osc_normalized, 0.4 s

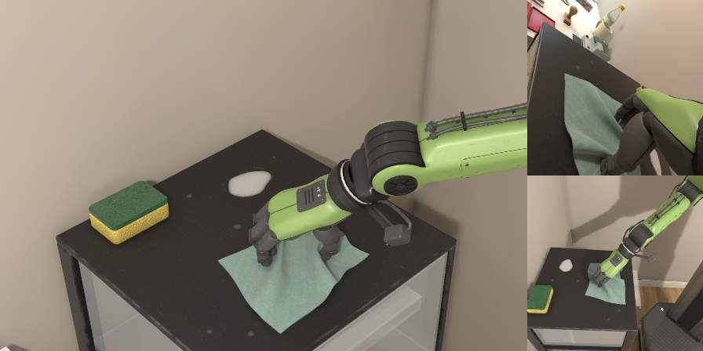R 413 -346 15, 6 -34 -94, 100 8 3, 58, tips 12 9 124, 20 85 125, 4 78 125, -12 78 122. Camera 404 523 768, 5 -81 -58, -100 -4 -2

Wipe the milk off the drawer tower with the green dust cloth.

[0.001, -0.004, 0.004, -0.006, 0.000, 0.004, 0.42, 0.001, 0.058, 0.002, 0.002, -0.058, 0.002, 0.000, -0.049, 0.001, 0.000, -0.045, 0.000]
